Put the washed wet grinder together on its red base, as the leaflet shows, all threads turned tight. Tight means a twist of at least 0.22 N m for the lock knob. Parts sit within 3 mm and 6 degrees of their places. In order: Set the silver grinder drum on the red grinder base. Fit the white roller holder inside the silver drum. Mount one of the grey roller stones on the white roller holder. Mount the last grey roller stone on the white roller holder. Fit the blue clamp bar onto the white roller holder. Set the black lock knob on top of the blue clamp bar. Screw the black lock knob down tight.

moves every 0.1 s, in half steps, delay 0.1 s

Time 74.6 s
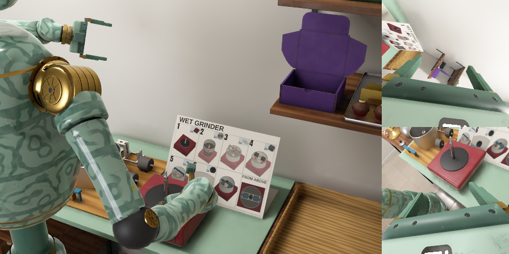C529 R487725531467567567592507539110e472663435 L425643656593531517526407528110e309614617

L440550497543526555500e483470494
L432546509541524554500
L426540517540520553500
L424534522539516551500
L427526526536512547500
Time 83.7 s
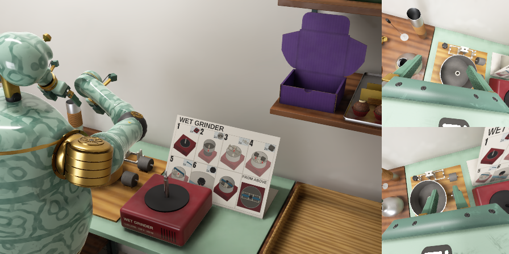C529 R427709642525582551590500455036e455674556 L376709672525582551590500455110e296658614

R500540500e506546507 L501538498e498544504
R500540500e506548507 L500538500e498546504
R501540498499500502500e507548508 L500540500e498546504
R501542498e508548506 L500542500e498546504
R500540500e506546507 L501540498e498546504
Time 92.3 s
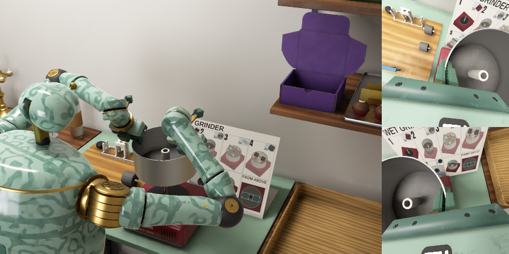C529 R501712579523583551591500458004e522708503 L453712600522582552592500460004e386664620

L496492498
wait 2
R497492497 L496494498
R496494498499498502500 L494496499501502498500
R495494498 L492498499498502499500
R494494499498498504500 L491498500498502499500
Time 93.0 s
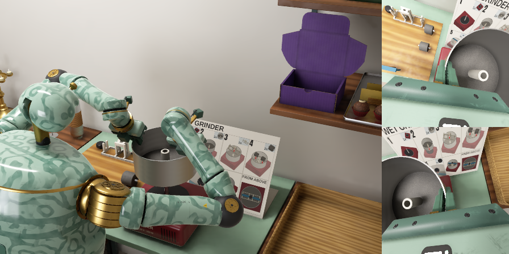C529 R501712579524583550591500458004e522708503 L453713601522583551592500460004e386664620

R495496498 L494500499498502499500
R497498497 L496502500
R497500497 L496502498
R497500497 L496504498
R499500497 L496504498
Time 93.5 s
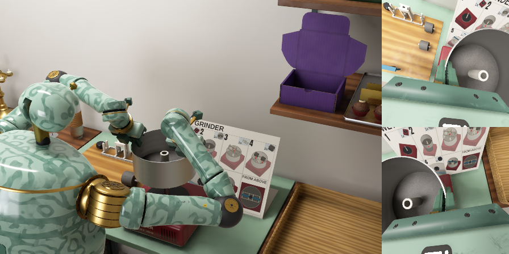C529 R500715579523584549591500458004e522709504 L452715601522584550592500460004e385666621

R499500497 L496504498
R497500497 L496504498
R497500497 L496504498
R497502497 L496504498
R497502497 L496504498
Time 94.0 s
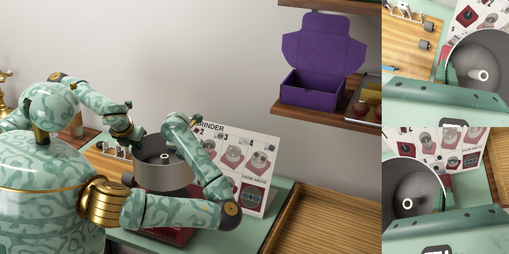C529 R500718579523584549591500458004e522712503 L452718601522584550592500460004e386668622

R497500497 L496504498
R497500497 L496502498
R497500497 L496502498
R499500497 L498504499
R499502497 L498504499
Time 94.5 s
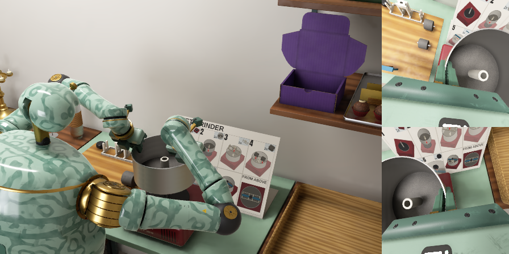C529 R500720579523584549591500458004e521714502 L452721601522584550591500460004e386669622

R497502497 L496504498
R497500497 L496504498e498494499
R497500497 L496504498e496488498
R497500497 L496502498
R497500497 L496502498
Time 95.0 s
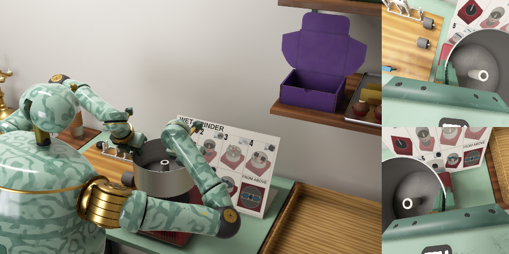C529 R500724579523584549591500458004e521717502 L452724601522584550591500460004e386670622

R497500497 L496502498
hold
hold
hold
R497492497 L496496498
R497508497 L496510498
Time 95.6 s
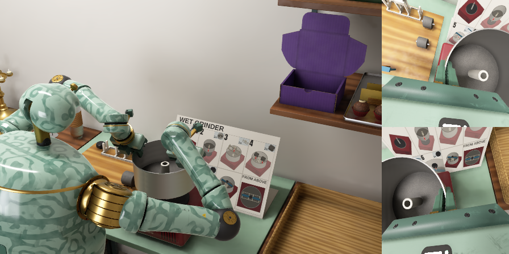C529 R500725579523584549591500458004e520718501 L452725601522584550591500460004e387670622

R497526497 L498528499
R498542499 L501542498499500497500
R496548498 L499550497
R495542496 L499544497500502496500
R495530496 L500528496
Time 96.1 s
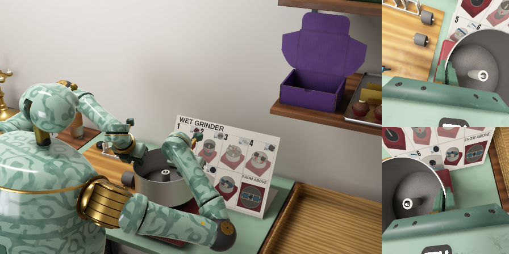C529 R501735579523584549591500458004e517727498 L452736601522584549592499460004e388677623

R495516498 L500514496
R495508498 L500506496
R495506498 L499504497501500498500
R496502498499498502500 L499500497
L499498497
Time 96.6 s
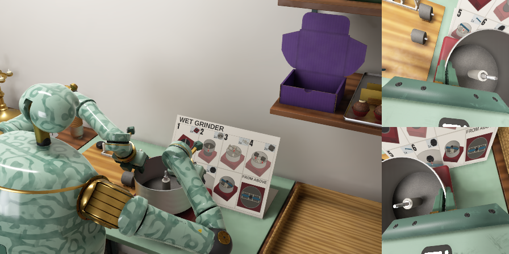C529 R501742579523584550591500458004e515732495 L452742601522584550592499460004e390681623

hold
hold
R499494497500500500500 L499494497500500500500
hold
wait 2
R498498499500500500532 L498498499501500498540
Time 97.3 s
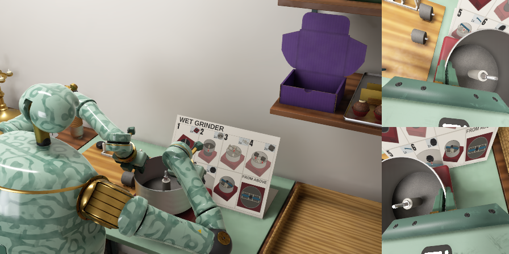C529 R501742579523584550591500458004e515732495 L452742601522584550592500460004e390681623

L498498499501500498540
L498498499500500500540
L498500499500500500514
hold
hold
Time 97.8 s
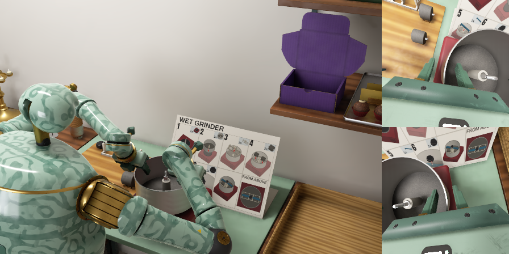C529 R501742579523584550591500458036e515732495 L452742601522584550592500460051e390681623

R498492499 L498492499
R496478498500498500500 L498478499499502497500e495476498
R499462497 L498458499e491460496
R503442497 L498436499e487450494
R519432491502502501500 L493432516
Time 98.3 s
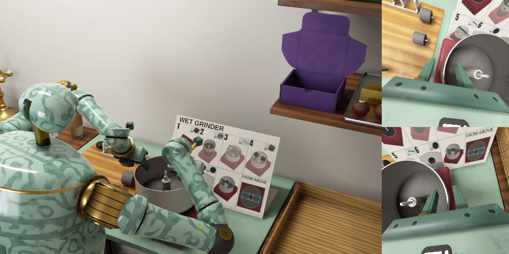C529 R501736579523584550591500459036e517729496 L452736601523584550591499459051e388676623

R545438479502508501500 L481456555500506500500
R567452469500512500500 L473482584500508500500
R579464466500512500500e510480454 L467496597
R585472464503512499500e504490453 L467504597502502501500
R586474460503514499500e501488454 L468508595
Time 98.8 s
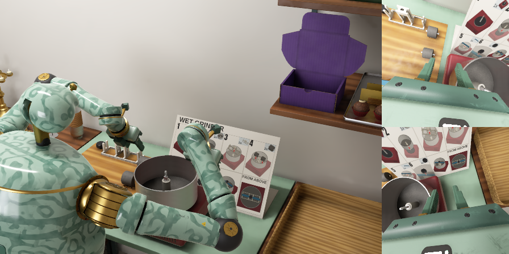C529 R517722572526583549587501451036e521718490 L446728620525584548590499456051e373671629

R583474463501512498500 L467512597
R570478468501510498500 L465516596
R555484475501510498500 L468520595
R539488482501508498500 L468522593
R523492488 L467524593
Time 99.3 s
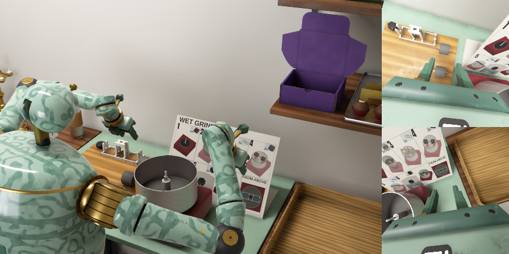C529 R536717563532582547582501443036e521714480 L437733647525584548589499455051e354678635

R510494493 L466524594
L468524595
L468524593
L469524592
L469526592
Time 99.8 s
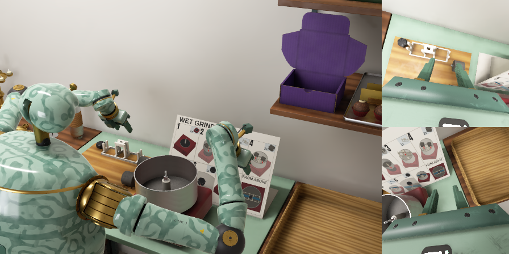C529 R538716562533582547581501442036e522714479 L428740673525584548589499455051e344686636

L470532585
L476540566
L486540544
L495532522
L499522506
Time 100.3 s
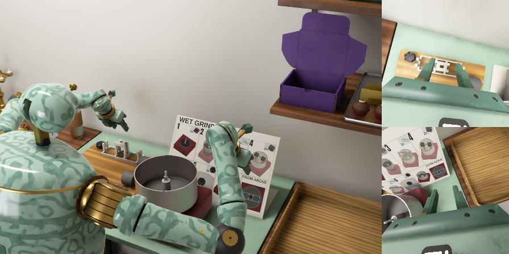C529 R538716563533582547581501442036e522714479 L422750692525584548589499455051e342693637

L500510500
hold
hold
hold
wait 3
L499518497500498500525
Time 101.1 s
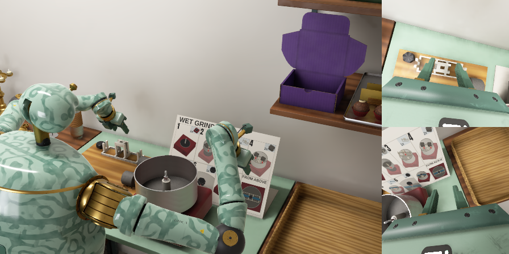C529 R538716562533582547581501442036e522714479 L422753692525584548589499455051e343695637

L499536497502498501500
L498552499502498501500
L498560499e512524499
L501556498
L501544498
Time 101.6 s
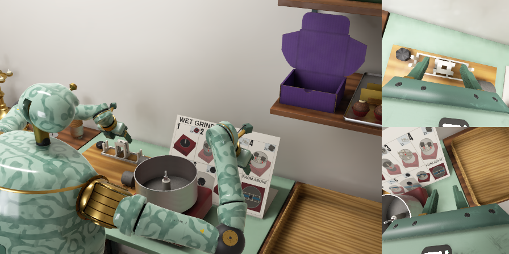C529 R538716562533582547581501442036e521714479 L422765692524584549590500457076e345700636

L498532499
L498516499
L499506497
L501502498
L500500500
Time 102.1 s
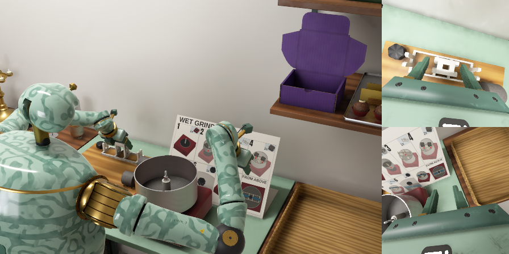C529 R538716562533582547581501442036e521714479 L422771692524584549590500457076e346704636

hold
hold
L500498500500500500460
L500498500500500500460
L500498500500500500460
L498498499500500500490
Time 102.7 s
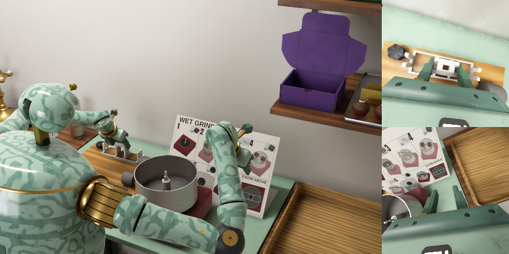C529 R538716562533582547581501442036e521714479 L422772692524584549590500457052e346704636

L499490497500500500490
L501474498500500500490
L502452495
L506432487
L513422471
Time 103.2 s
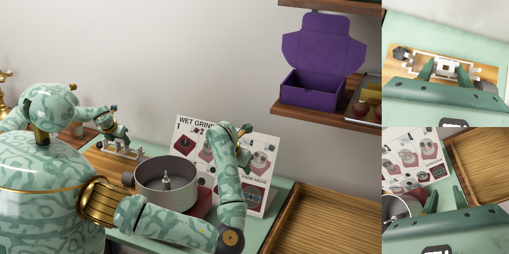C529 R538716563533582547581501442036e521714479 L423764691524584549590500457052e345701636

L527420451
L537424433
L542432422
L544438419
L544442417e537458497
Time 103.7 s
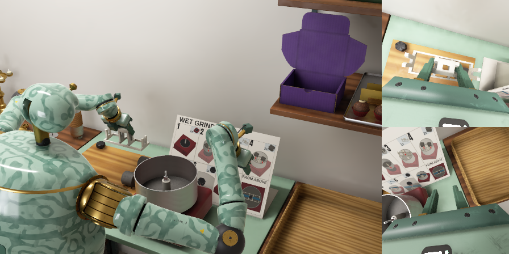C529 R538716562533582547581501442036e521714479 L431744675524584550590500457052e346690637

L545442415e540454494
L545440415498500499500e544456491
L545440415
L545444415
L544448412
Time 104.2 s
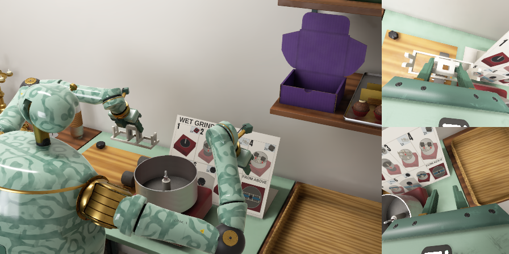C529 R538716562533582547581501442036e522714479 L442730654524584549590499457052e357678635

L547454411
L549462408
L549468406
L549474406
L549482406
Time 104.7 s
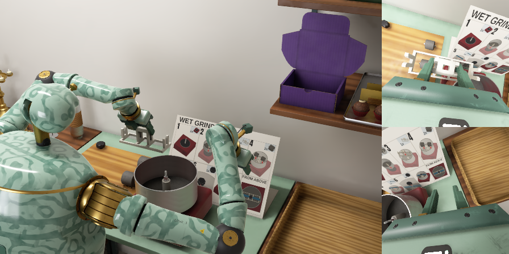C529 R538716562533582547581501442036e522714479 L457717627524584549590500457052e375668627

L548488403
L549494402
L547498407
L542498418
L534498434
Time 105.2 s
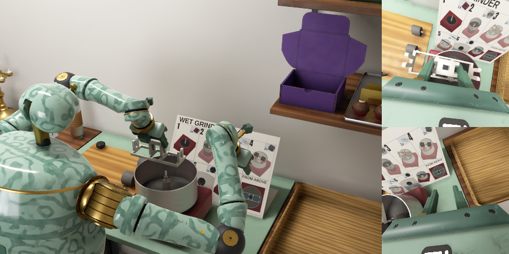C529 R538716562533582547581501442036e522714479 L470716601524584550590500457052e395664614

L525502450
L516506465
L509506480
L504506491
hold
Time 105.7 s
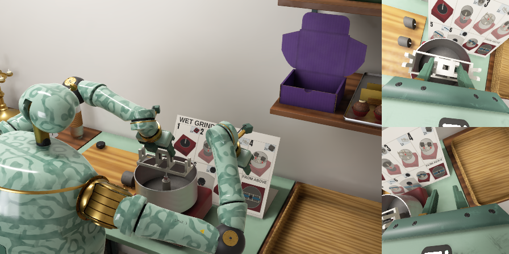C529 R538716562533582547581501442036e522714479 L476717590524584549590499457052e403665605

L500500500
hold
hold
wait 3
L499508497
L498528495500502500500
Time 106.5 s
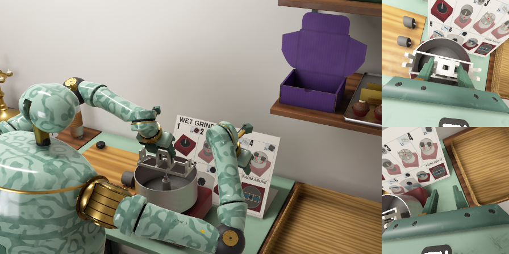C529 R538716562533582547581501442036e522714479 L476718590524584549590499457052e404665605

L498546495502504501500
L499556497
L499554497
L499548497
L498536499
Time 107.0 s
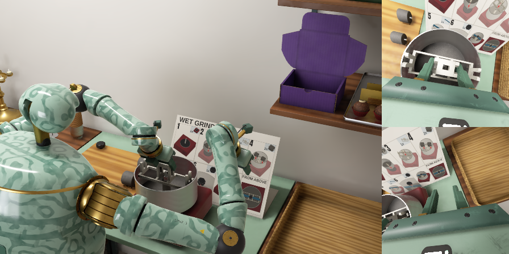C529 R538716562533582547581501442036e522714479 L476731589525583550590500456052e406672606

L498526499
L498520499
L498518499
L498518499
L498518499
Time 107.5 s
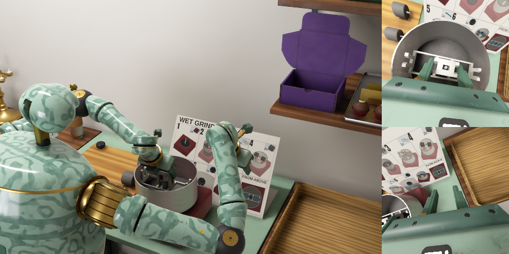C529 R538716562533582547581501442036e522714479 L476739589525583550590500455052e407677606

L498518499
L501518498
L501516498
L498512499
L498508499
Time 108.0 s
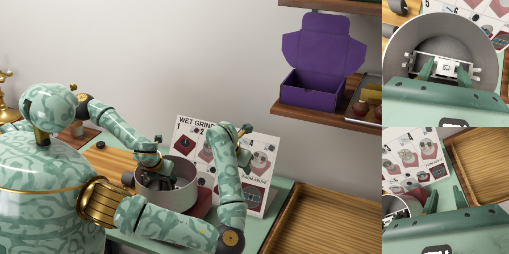C529 R538716562533582547581501442036e522714479 L476744589525583550590500456052e408680606

L498504499
L498502499
hold
hold
L498498499
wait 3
L500498500500500500523
hold
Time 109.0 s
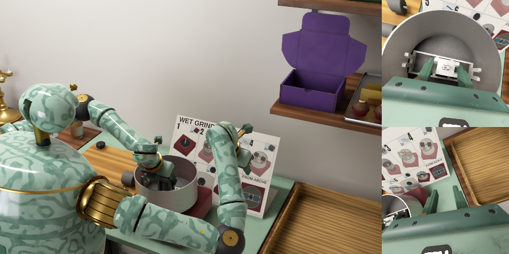C529 R538716562533582547581501442036e522714479 L476745590525583550590500455052e408681606

hold
L498500499
L498492499
L498474499
L498448499
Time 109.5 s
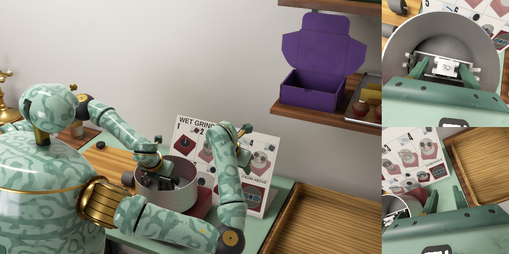C529 R538716562533582547581501442036e522714479 L476743590525583549590500455075e408681606

L496416500
L487412509501506503500
L472440529502520510500
L458472544504530515500
L454492547505532518500
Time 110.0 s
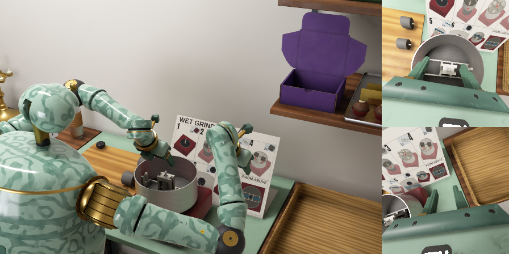C529 R538716562533582547581501442036e522714479 L472726594526584548584505446075e402669609

L456500544505532518500
L456500544505532518500
L456502544505532518500
L456504544503532517500
L456508544503532517500
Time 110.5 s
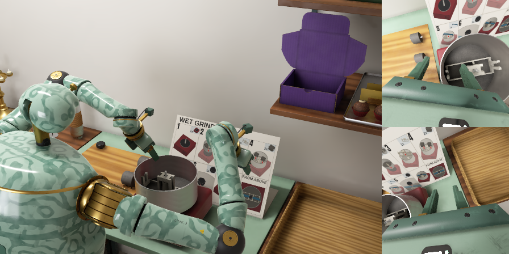C529 R538716562533582547581501442036e522714479 L460726606526586544561520424075e387666620

L457514542505532518500
L459520541505532518500
L460526539505532518500
L461532537505532518500
L465538534505532518500
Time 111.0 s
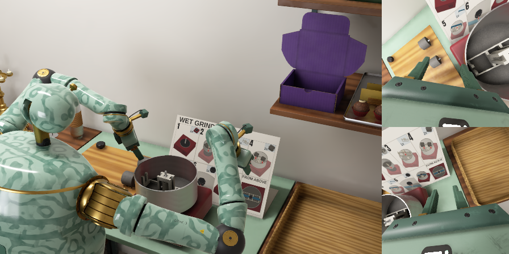C529 R538716562533582547581501442036e522714479 L448732618524589539530532410075e373666627

L469542530505532518500
L471546526505532518500
L473548525505532518500
L473550525503532517500
L474552523503532517500
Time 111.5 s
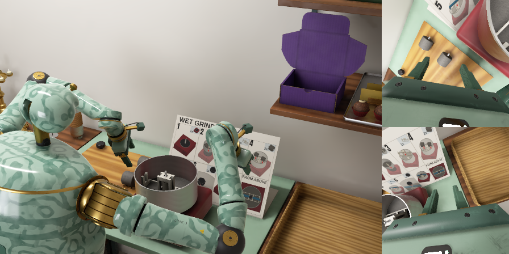C529 R538716562533582547581501442036e522714479 L440744626520591536494538408075e366671631

L477554522506534516500
L481554518506532516500
L483554514503526512500
L487548509502518510500
L491538505502510505500
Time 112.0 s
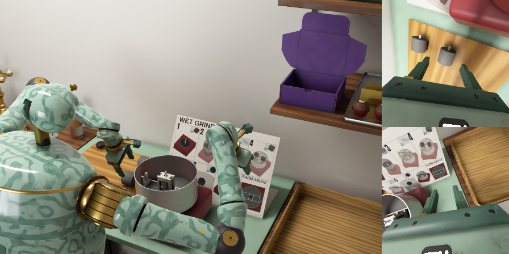C529 R538716562533582547581501442036e522714479 L434760631517592534463538415075e363677633

L497524501
L498512499
hold
hold
L500498500
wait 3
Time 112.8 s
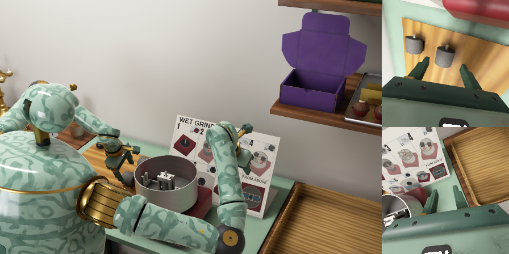C529 R538716562533582547581501442036e522714479 L434765632517592534460538417075e364680634

L500512504500500500490
L501524512
L503536517
L505542518
L506540516
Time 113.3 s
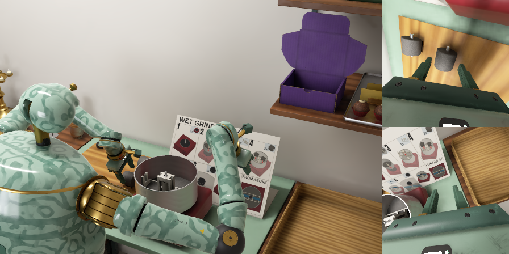C529 R538716562533582547581501442036e522714479 L435771635516593534460538416065e365684634

L505530513
L503520508
L500512504
L499506502
hold
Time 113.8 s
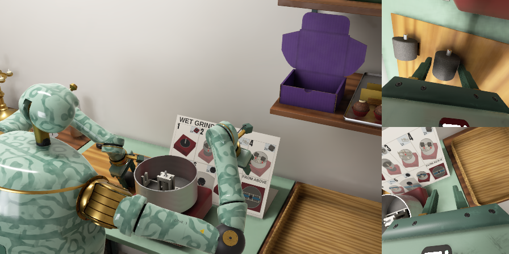C529 R538716562533582547581501442036e522714479 L436778638517593534460538417065e366689634

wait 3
L500498500500500500460
L500498500500500500460
L501500498500500500460
L500498500500500500490
L500490500500500500490
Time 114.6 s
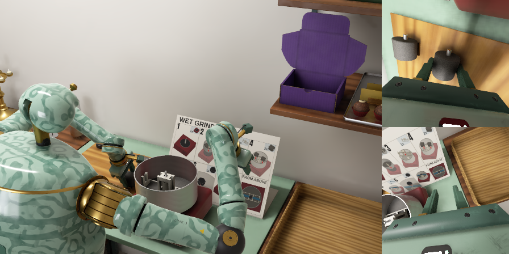C529 R538716562533582547581501442036e522714479 L436778638517593534460538416055e366690634

L500474500500500500490
L502454496
L501432492
L508416488
L514406480
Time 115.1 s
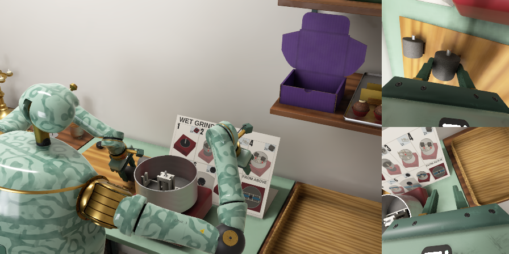C529 R538716563533582547581501442036e522714479 L436771637516593534460538416055e365684634

L520402472
L526402463
L528404458497500503500
L529408452489500506500
L533416447483500508500
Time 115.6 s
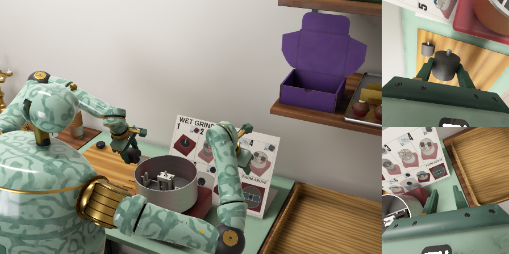C529 R538716562533582547581501442036e522714479 L442743629515593533460536416055e367668630

L539424439478502510500
L545438426475502511500
L552458416477502512500
L551476418480502511500
L546490424481500509500
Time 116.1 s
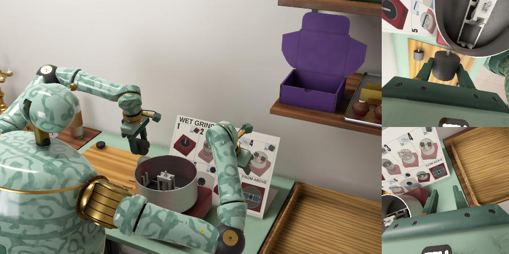C529 R538716562533582547581501442036e522714479 L453725611505599513456514411055e380661622

L537500438484500506500
L529504452490500502500
L519504467496500500500
L510506483
L503504493
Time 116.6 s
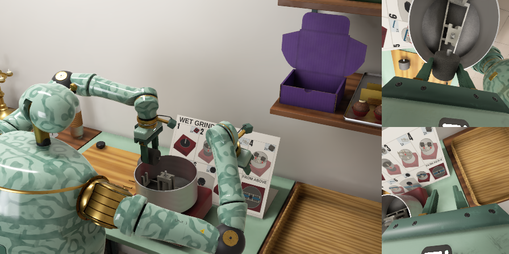C529 R538716562533582547581501442036e522714479 L462725596500600501456501410055e393664614

L501502498
hold
hold
hold
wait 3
L496508498
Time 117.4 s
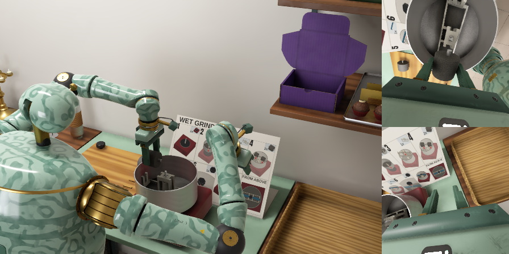C529 R538716562533582547581501442036e522714479 L463727594500600501456501410055e394664614

L495526498497498501500
L492542499
L496554500
L498550499
L497536497
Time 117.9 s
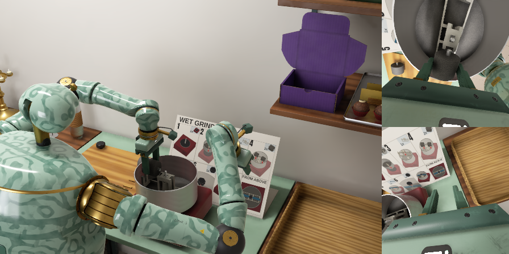C529 R538716563533582547581501442036e522714479 L463738594500600500456500410055e394670616

L498524499
L498518499
L499516497
L499516497
L498516499
